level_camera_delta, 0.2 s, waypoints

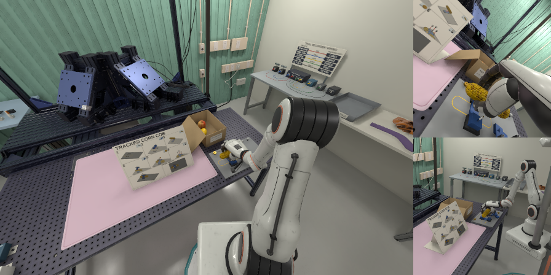R 138 747 592, -12 92 38, -44 -39 81, 42, tips 21 34 176, 33 97 177, 8 97 178, -14 61 79, -31 59 72. Base. Camera 848, 0 71 71, 100 0 0

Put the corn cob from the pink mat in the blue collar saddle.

R501507500500500500486t502532490i499485496m500483494r500500500l501500500 B500500499
